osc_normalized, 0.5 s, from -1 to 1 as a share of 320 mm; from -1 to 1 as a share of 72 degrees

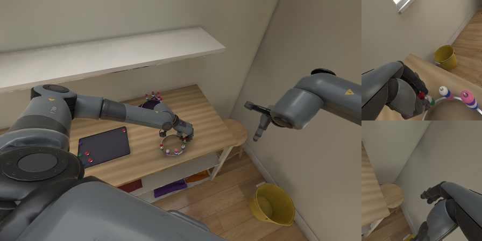R 519 -145 1074, 0 0 -100, 96 -28 0, 96, tips 17 -13 122, 29 106 123, 6 107 125, -18 107 121. L 498 150 846, 1 1 -100, -36 93 0, 6, tips 17 -34 123, 25 -59 124, 6 -54 124, -14 -42 57. Camera 119 27 1500, 58 23 -78, 36 -93 0

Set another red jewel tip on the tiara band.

[0.000, 0.002, 0.000, 0.000, 0.000, 0.000, -1.00, 0.000, 0.000, 0.000, 0.000, 0.000, 0.000, 0.000, 0.000, 0.000, 0.000, 0.000, 0.000, 0.010, -0.002, -0.001, 0.004, 0.004, -0.584, 1.00, 0.000, 0.000, 0.000, 0.000, 0.000, 0.000, 0.000, 0.000, 0.000, 0.000, 0.000, 0.000]
